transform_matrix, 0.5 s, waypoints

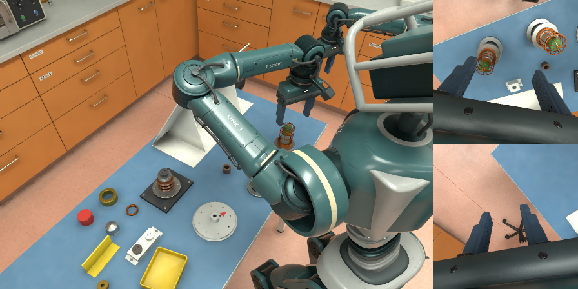R 500 -261 202, 1 0 -100, 0 100 0, 41. L 309 22 251, 1 0 -100, 7 100 0, 80. Base. Camera -211 545 868, 61 -32 -72, -47 -88 0
right matrix: -1.000 0.001 0.007 0.500 0.001 1.000 -0.003 -0.261 -0.007 -0.003 -1.000 0.202; gripper: 0.041
left matrix: -0.998 0.068 0.007 0.309 0.068 0.998 0.001 0.022 -0.007 0.001 -1.000 0.251; gripper: 0.080
base: 0.000 0.000 0.000

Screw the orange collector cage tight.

done
